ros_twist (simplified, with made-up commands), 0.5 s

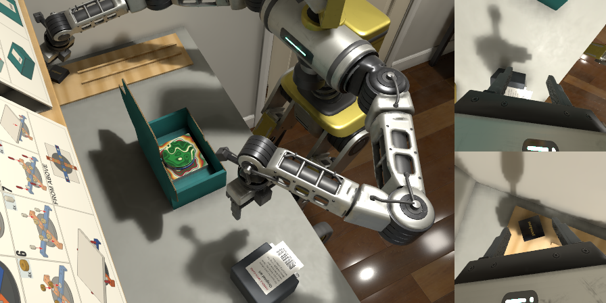R 577 -587 74, 20 -45 -87, -91 -41 0, 85. L 388 207 152, 1 0 -100, -100 -5 -1, 70. Base. Camera 699 539 1037, -33 -45 -83, -82 57 2

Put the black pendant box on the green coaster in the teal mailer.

right_twist: {linear: {x: 0.006, y: 0.001, z: -0.081}, angular: {x: 0.00, y: 0.00, z: 0.09}}
right_gripper: {position: 0.085}
left_twist: {linear: {x: 0.000, y: 0.000, z: 0.000}, angular: {x: 0.00, y: 0.00, z: 0.00}}
left_gripper: {position: 0.070}
cmd_vel: {linear: {x: 0.000, y: 0.000}, angular: {z: 0.000}}
